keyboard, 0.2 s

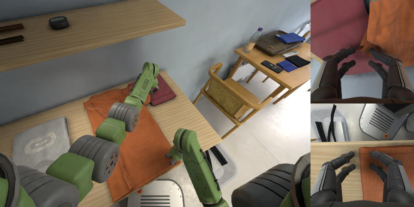R 115 730 174, 0 100 0, -89 0 -46, 36, tips 18 -26 147, 18 26 147, -18 26 147, -18 -26 146. L -37 692 620, -4 94 34, -99 0 -12, 32, tips 18 24 147, 18 -24 146, -18 -25 146, -18 24 146. Base. Head 0 54. Camera 749, 0 81 58, 100 0 0

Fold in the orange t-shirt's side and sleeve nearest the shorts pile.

R> f2 x1 L> f3
